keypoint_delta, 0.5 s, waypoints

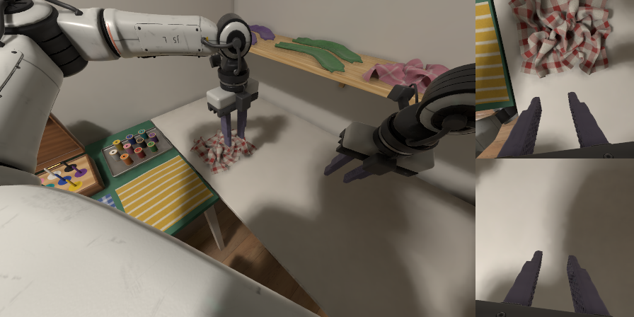R 265 343 242, 3 96 28, 91 9 -41, 39. L -10 336 374, -1 100 2, 74 -1 67, 42. Base. Head 24 49. Camera 1279, 0 76 65, 100 0 0

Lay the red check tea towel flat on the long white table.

R488510512486496501494495526 L471511515518500476487500540
